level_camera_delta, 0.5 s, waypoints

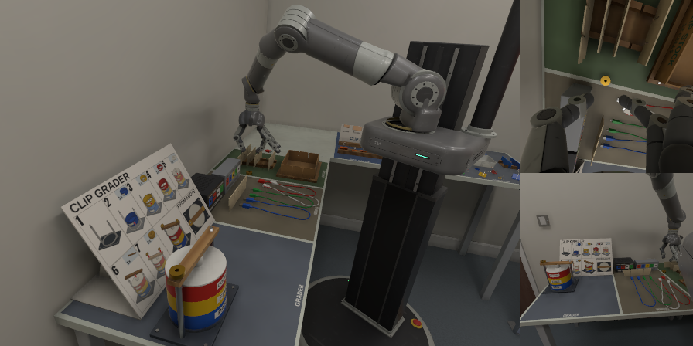R -15 470 1285, 1 100 1, 100 0 -7, 43, tips 0 -34 175, 30 122 160, 0 32 178, -30 122 159. Base. Camera 601, 2 42 91, 100 -5 0

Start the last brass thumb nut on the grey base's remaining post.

R500529502500503501501t500500500i500504496m500501500r500503497 B500500500
